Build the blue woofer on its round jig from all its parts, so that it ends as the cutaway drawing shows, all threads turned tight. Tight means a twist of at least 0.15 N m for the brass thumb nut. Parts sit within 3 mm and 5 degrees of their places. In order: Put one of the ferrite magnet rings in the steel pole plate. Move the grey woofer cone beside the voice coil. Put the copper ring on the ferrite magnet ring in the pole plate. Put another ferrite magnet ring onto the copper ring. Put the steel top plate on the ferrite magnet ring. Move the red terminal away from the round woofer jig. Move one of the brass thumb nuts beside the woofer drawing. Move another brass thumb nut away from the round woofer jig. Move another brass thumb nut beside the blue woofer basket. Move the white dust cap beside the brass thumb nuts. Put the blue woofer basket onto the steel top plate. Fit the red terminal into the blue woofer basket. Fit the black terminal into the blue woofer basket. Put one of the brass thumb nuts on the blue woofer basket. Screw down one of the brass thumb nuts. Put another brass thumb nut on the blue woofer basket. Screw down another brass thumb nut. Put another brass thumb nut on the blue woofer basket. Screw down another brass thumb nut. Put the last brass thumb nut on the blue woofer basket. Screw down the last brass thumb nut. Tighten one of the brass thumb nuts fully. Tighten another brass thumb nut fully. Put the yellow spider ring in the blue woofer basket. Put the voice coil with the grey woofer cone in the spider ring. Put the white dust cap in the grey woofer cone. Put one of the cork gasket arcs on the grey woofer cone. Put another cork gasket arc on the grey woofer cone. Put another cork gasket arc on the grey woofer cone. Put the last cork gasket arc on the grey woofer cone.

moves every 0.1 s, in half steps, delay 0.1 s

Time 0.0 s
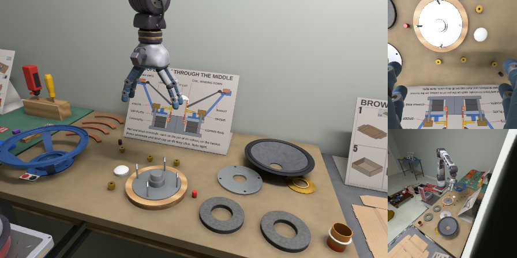C527 R474560410501600500403501525126t518426647i518574647m482574647r482426647e408468349

hold
R508502496500502500500
R520508487500504500500
R543516472500508500500
R568524456500512500500
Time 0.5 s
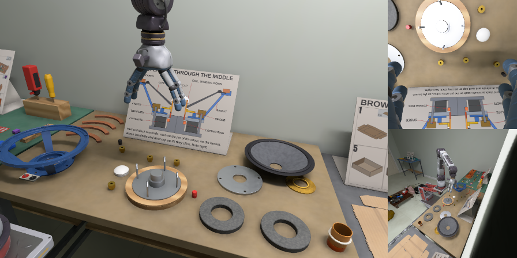C527 R477561408500600500404500527126t518426647i518574647m482574647r482426647e409468349

R586532445500514500500
R593538439500516500500
R595542439500516500500
R595542439500516500500
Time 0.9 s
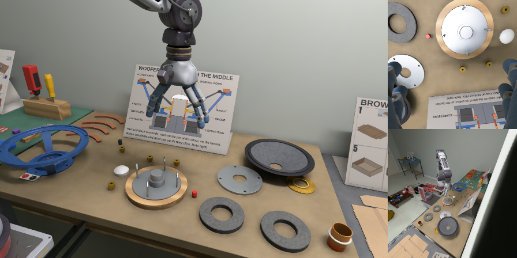C527 R495568397500600500407500537126t518426647i518574647m482574647r482426647e419471350

R594544441498516499500
R592548441500516497500
R591550441500516497500
R592552441498516499500
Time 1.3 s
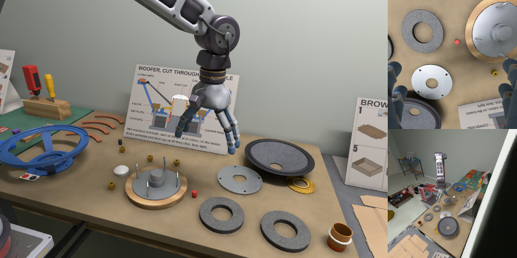C527 R514577385500600500412500548126t518426647i518574647m482574647r482426647e433477351

R590554443498516499500
R588556443501516498500
R587558443501516498500
R589560444498516499500
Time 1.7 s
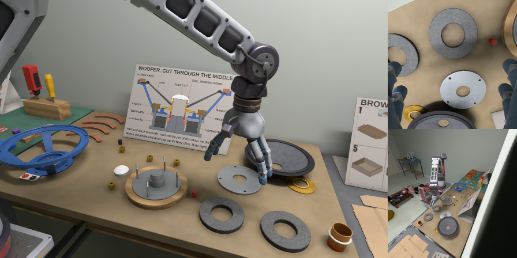C527 R533589373500600501418499558126t518426647i518574647m482574647r482426647e449486349

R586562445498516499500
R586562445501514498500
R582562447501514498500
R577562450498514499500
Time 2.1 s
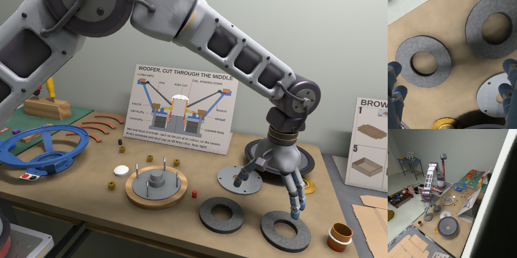C527 R552601362499600501425499566126t518426647i518574647m482574647r482426647e465499346

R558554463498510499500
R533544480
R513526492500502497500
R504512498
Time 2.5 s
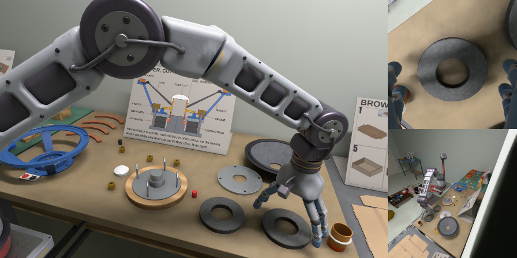C527 R562612355499600500429500570126t518426647i518574647m482574647r482426647e476512343

hold
hold
R501484506
R506470512
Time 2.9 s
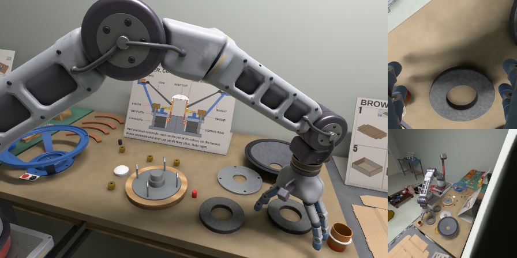C527 R562612355500600500429500571126t518426647i518574647m482574647r482426647e476513343

R514456525
R521460538
R525490546502502501500
R525528546
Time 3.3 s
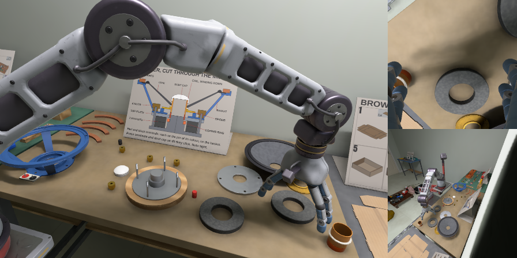C527 R565604361500600500429500571126t518426647i518574647m482574647r482426647e476513345

R518546533
R508540516
R502524504
hold
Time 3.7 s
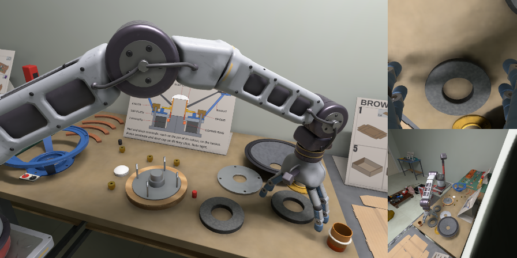C527 R568612367500600500430499571126t518426647i518574647m482574647r482426647e480521349

R500500500
hold
R502500501
R507498510
R514494521
R524490535498498499500
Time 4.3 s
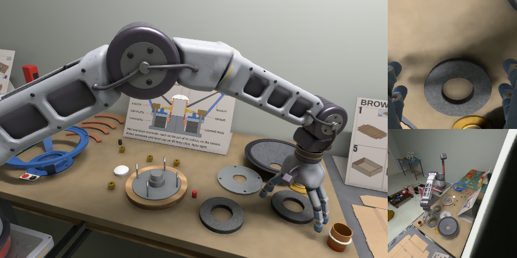C527 R569613368500600501430499571126t518426647i518574647m482574647r482426647e481522349

R529490542
R522502534
R513510520
R504510508
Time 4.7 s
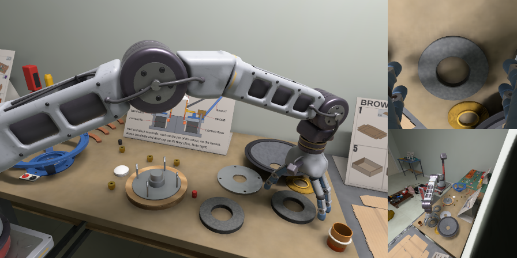C527 R574611375500600500429500571126t518426647i518574647m482574647r482426647e484530353

hold
R501500498500500500500
hold
hold
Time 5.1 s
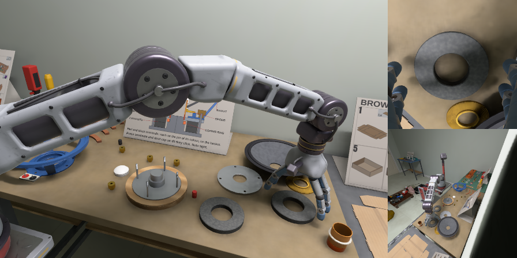C527 R574613376500600500429500571126t518426647i518574647m482574647r482426647e484532354

R498514499
R498528499
R498532499
R500526497
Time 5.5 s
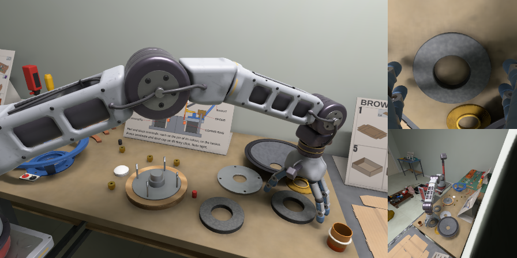C527 R574615376500600500429500571126t518426647i518574647m482574647r482426647e485532354

R500516497
hold
hold
Rt500502500i500499500m500499500r500501500
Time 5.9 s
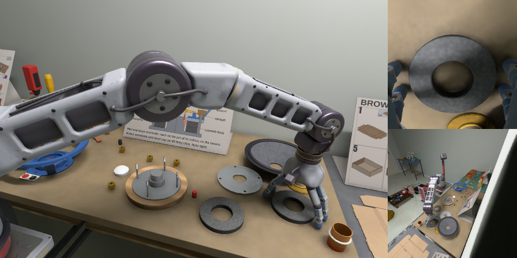C527 R574619375500600500429500571126t518429647i518572647m482572647r482428647e485533354

Rt500505500i500495500m500495500r500505500
hold
Rt500504500i500496500m500496500r500504500
Rt500503500i500496500m500496500r500504500
Rt500503500i500496500m500496500r500504500
Rt500503500i500496500m500496500r500504500
Rt500503500i500496500m500496500r500504500
Rt500503500i500496500m500496500r500504500
Rt500503500i500496500m500496500r500504500
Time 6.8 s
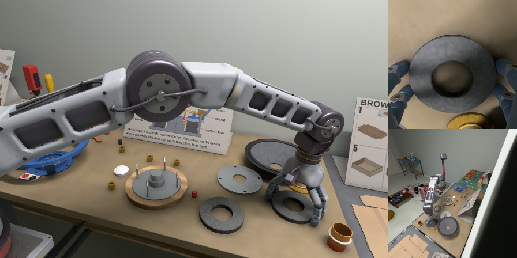C527 R574619375500600500429500571110t518436647i518563647m482563647r482438647e485533354

Rt500503500i500501500m500501500r500499500
Rt500502500m500502500
Rt500513502i500478502m500478502r500522502
Rt500529501i500454498m500454498r500546498
Rt500541497i500438490m500438490r500561490
hold
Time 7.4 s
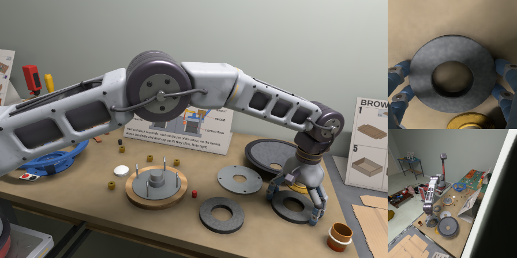C527 R574619375500600500429500571103t519440647i518560647m482560647r482440647e485533354

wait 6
R500498500
R500490500
R500478500
R502468501
R502466501
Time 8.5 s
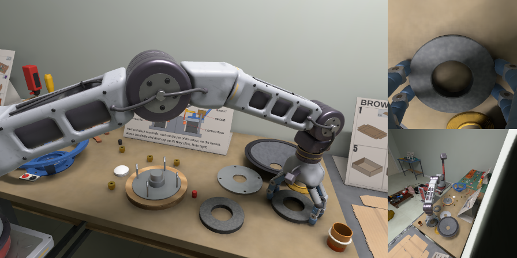C527 R574618375500600499429500571103t519441647i518560647m482560647r482441647e485533354

R500474500
R500484500
hold
hold
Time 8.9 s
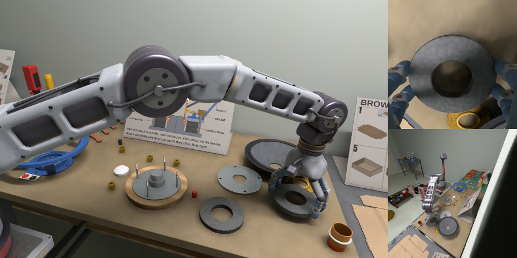C527 R574613375500600500429500571103t519441647i518560647m482560647r482441647e484531354

R487492500
R472486504500502500500
R447474511
R425470514500502500500
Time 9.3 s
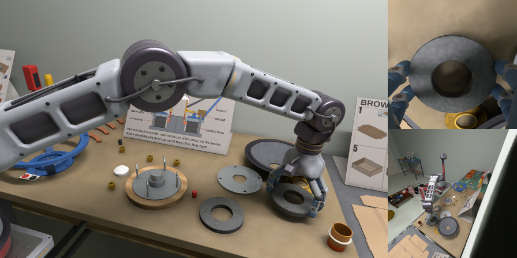C527 R572612376500600500430500571103t519441647i518560647m482560647r482441647e482527354

R402462517500504500500
R387460521
R382460521499504502500
R380464520499504502500
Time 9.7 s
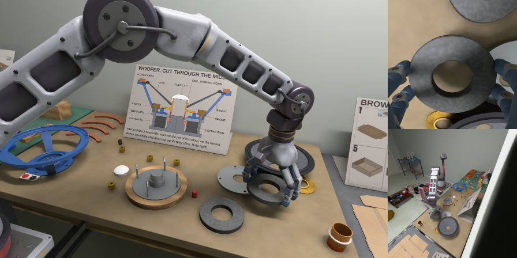C527 R553606379501600500431501573103t519441647i518560647m482560647r482441647e469506355

R382470521499504502500
R380470520500504500500
R379476522502504501500
R379478522500504503500
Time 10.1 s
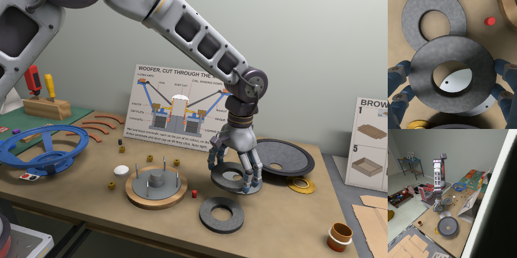C527 R528600383501600499434501575102t519441647i518560647m482560647r482441647e452489355

R379484522499504502500
R379486522499504502500
R379490522499504502500
R384494521499504502500i501440489m501440489r501560489
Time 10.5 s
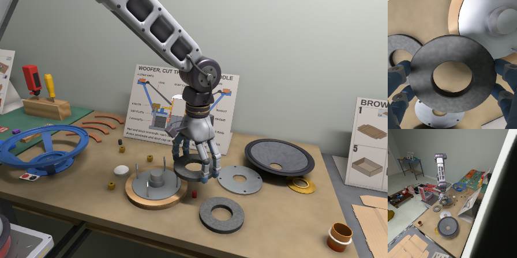C527 R502597387501600499436501577102t519441647i518560647m482560647r482441647e434478354

R400498517499504502500i501440489m501440489r501560489
R423502513i501440489m501440489r501560489
R454510508502502501500i501440490m501440490r501560490
R478516503i501440490m501440490r501560490
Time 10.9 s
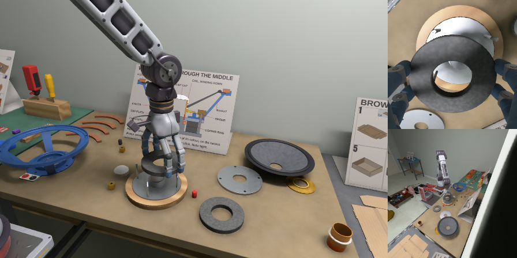C527 R481597391501600498438502578102t519441647i518560647m482560647r482441647e422472353

R494512501i501440489m501440489r501560489
Ri501440489m501440489r501560489
Ri501440489m501440489r501560489
Ri502441490m502440490r502560490
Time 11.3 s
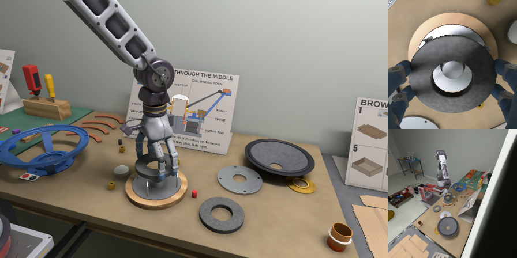C527 R478600391500600499438501579102t519441647i518559647m482560647r482441647e422473353

Ri502441490m502440490r502560490
R500498500i502440489m502440489r502560489
R499500502i502440489m502440489r502560489
R499506502i502440489m502440489r502560489
R500510500i502441490m502440490r502560490
R500516500i502441490m502440490r502560490
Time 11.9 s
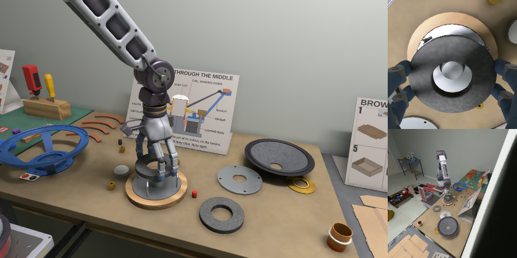C527 R478601392500600499438501579102t519441647i518559647m482560647r482441647e422473354

R500522500t498540496i502440489m502440489r502560489
R500530500i502440489m502440489r502560489
R500536500i502440489m502440489r502560489
R500538500i502440490m502440490r502560490
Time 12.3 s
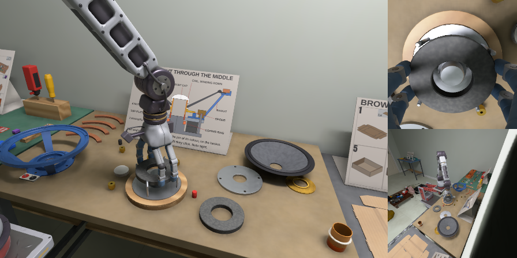C527 R478606392500600499438501579102t519441647i518560647m482560647r482441647e425474356

R500534500i502440490m502440490r502560490
R500524500i502440489m502440489r502560489
R498514499i502440489m502440489r502560489
R500506500i502440490m502440490r502560490
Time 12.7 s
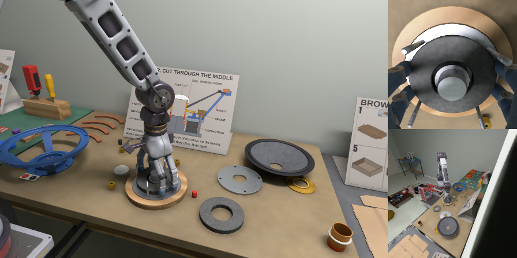C527 R478614392500600499438501579102t519441647i518560647m482560647r482441647e430477359

Ri502441490m502440490r502560490
Ri502441490m502440490r502560489
Ri502440490m502440490r502560489
R500504500t499529500i502454496m502453496r502547496
Rt500510501i501484502m501484502r501516502
Rt500499500i500500501m500500501r500500501
Ri500501500m500501500r500499500
hold
